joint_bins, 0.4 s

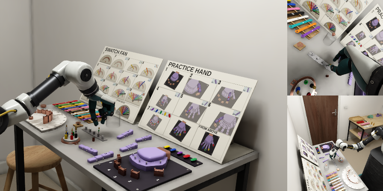R joints 22 24 103 26 -83 0, 534 -339 62, -1 0 -100, 100 9 0, 5, tips 15 32 124, 16 62 125, 7 43 74, -10 40 66, -21 39 59. Torso joints 320. Base. Camera -200 -1371 509, 65 71 -26, 75 -66 5

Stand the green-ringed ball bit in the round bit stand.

125 128 122 133 136 118 14 128 128 128 128 128 128 128 128 128 128 128 128 128 128 128 128 128 128 128
